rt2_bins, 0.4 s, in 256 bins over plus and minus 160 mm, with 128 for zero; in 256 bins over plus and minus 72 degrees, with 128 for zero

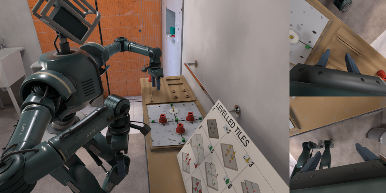R 319 -286 128, -1 0 -100, 16 -99 0, 110. L 366 355 103, 1 -1 -100, -57 82 -1, 48. Base. Camera 494 -786 635, -16 87 -46, 99 15 -5

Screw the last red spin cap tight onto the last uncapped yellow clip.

0 128 128 128 128 128 128 0 115 186 127 128 127 157 143 128 128 128
